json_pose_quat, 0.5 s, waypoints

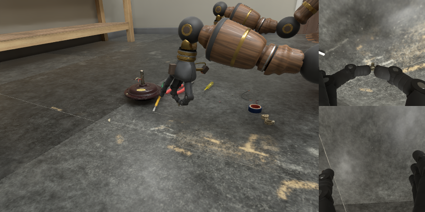R 619 -237 120, 0 0 -100, 0 100 0, 126, tips 0 -75 145, 23 74 147, 0 74 147, -23 74 147. L 563 406 82, 13 13 -98, -81 59 -3, 4, tips 0 13 129, 23 -94 137, 0 -9 130, -23 -87 141. Camera 289 977 374, 47 -77 -43, -86 -50 -6
{"right": {"position": [0.619, -0.237, 0.120], "rotation": [0.001, 0.000, 1.000, 0.000], "gripper": 0.126, "thumb": [0.000, -0.075, 0.145], "index": [0.023, 0.074, 0.147], "middle": [0.000, 0.074, 0.147], "ring": [-0.023, 0.074, 0.147]}, "left": {"position": [0.563, 0.406, 0.082], "rotation": [0.086, -0.454, 0.886, 0.029], "gripper": 0.004, "thumb": [0.000, 0.013, 0.129], "index": [0.023, -0.094, 0.137], "middle": [0.000, -0.009, 0.130], "ring": [-0.023, -0.087, 0.141]}}

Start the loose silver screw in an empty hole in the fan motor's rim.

{"left": {"position": [0.660, 0.311, 0.086], "rotation": [0.083, -0.192, 0.978, 0.007], "gripper": 0.001, "thumb": [0.000, 0.010, 0.128], "middle": [0.000, -0.006, 0.128]}}
